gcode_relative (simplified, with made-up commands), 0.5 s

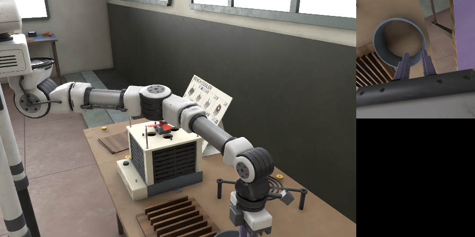R 637 -531 139, 0 1 -100, -13 -99 -1, 25. Base. Camera 248 -990 725, 38 83 -40, 90 -43 -2

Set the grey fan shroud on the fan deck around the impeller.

G91 G1 X-1.7 Y-19.8 Z-22.8
